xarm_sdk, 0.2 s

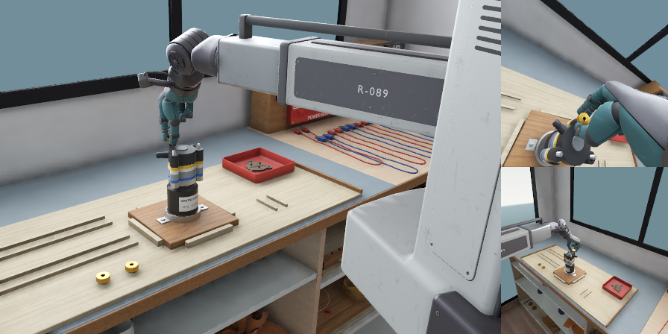R 656 340 200, -1 0 -100, 100 5 -1, 16, tips 15 32 121, 24 61 122, 6 64 122, -8 29 65, -17 31 57. Base. Camera -399 533 572, 87 -31 -38, -32 -95 3
arm.set_servo_cartesian([656.5, 340.2, 200.3, -179.3, 0.1, 92.7])
arm.set_gripper_position(143)
arm.move_thumb(14.9, 32.0, 121.4)
arm.move_index(23.7, 60.9, 122.1)
arm.move_middle(6.2, 64.4, 121.8)
arm.move_ring(-7.9, 28.6, 64.7)
arm.move_little(-17.1, 31.1, 56.5)
base.move(0.0, 0.0, 0.0)

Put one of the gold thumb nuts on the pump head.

arm.set_servo_cartesian([658.5, 339.4, 200.2, -180.2, 0.3, 64.7])
arm.set_gripper_position(6)
arm.move_thumb(17.0, 45.0, 117.0)
arm.move_index(22.8, 56.0, 120.8)
arm.move_middle(6.0, 58.2, 119.7)
arm.move_ring(-8.0, 28.6, 63.5)
arm.move_little(-16.7, 31.2, 57.2)
base.move(-0.1, -0.3, 0.0)
